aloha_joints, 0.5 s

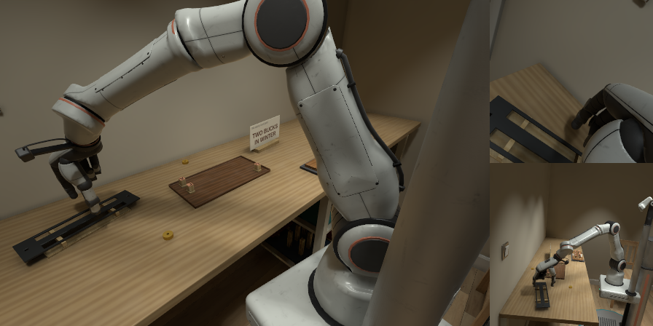R joints -41 20 95 -32 36 26, 591 432 886, 1 0 -100, 93 38 1, 66, tips 21 7 177, 21 126 178, 9 62 105, -14 57 94, -30 55 84. Torso joints 376. Base. Camera -101 355 1264, 75 -48 -46, -54 -84 -2
[-0.719, 0.353, 1.653, -0.559, 0.629, 0.447, 0.48, 0.021, 0.007, 0.177, 0.021, 0.126, 0.178, 0.009, 0.062, 0.105, -0.014, 0.057, 0.094, -0.030, 0.055, 0.084, 0.376, 0.000, 0.000, 0.000]

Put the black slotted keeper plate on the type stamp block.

[-0.733, 0.380, 1.620, -0.569, 0.630, 0.467, 0.48, 0.021, 0.007, 0.177, 0.021, 0.125, 0.178, 0.009, 0.061, 0.104, -0.014, 0.057, 0.094, -0.030, 0.055, 0.084, 0.376, 0.000, 0.000, 0.000]
